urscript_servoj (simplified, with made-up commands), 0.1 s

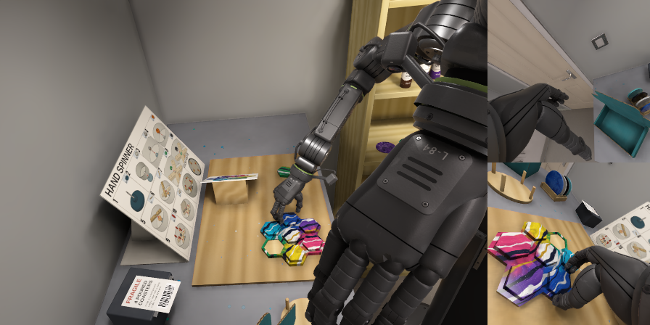R joints -47 50 7 107 23 -25 31, 286 -422 41, 0 0 -100, 100 -8 0, 49, tips 12 8 105, 20 69 105, 5 69 105, -8 36 48, -19 35 44. L joints 127 16 -111 88 91 -69 72, 567 5 519, 0 0 -100, -100 0 0, 81, tips 13 10 103, 18 -89 104, 3 -90 105, -11 -90 102, -24 -88 86. Torso joints 938. Base. Camera 708 84 749, -40 -68 -61, -82 57 -10
right: servoj([-0.8259, 0.8674, 0.1234, 1.8686, 0.4065, -0.4295, 0.5356])
right: rq_move(101)
right: set_thumb([0.012, 0.008, 0.105])
right: set_index([0.020, 0.069, 0.105])
right: set_middle([0.005, 0.069, 0.105])
right: set_ring([-0.008, 0.036, 0.048])
right: set_little([-0.019, 0.035, 0.044])
left: servoj([2.2230, 0.2808, -1.9397, 1.5435, 1.5883, -1.2053, 1.2593])
left: rq_move(0)
left: set_thumb([0.013, 0.010, 0.103])
left: set_index([0.018, -0.089, 0.104])
left: set_middle([0.003, -0.090, 0.105])
left: set_ring([-0.011, -0.090, 0.102])
left: set_little([-0.024, -0.088, 0.086])
set_torso([0.938])
set_base([0.000, 0.000, 0.0000])

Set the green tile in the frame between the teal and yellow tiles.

right: servoj([-0.8459, 0.7611, 0.2169, 1.9249, 0.3512, -0.5406, 0.5953])
right: rq_move(104)
right: set_thumb([0.012, 0.009, 0.105])
right: set_middle([0.005, 0.070, 0.105])
right: set_ring([-0.008, 0.035, 0.052])
right: set_little([-0.018, 0.034, 0.047])
left: servoj([2.2236, 0.2815, -1.9397, 1.5449, 1.5881, -1.2053, 1.2598])
set_base([0.000, 0.000, -0.0003])
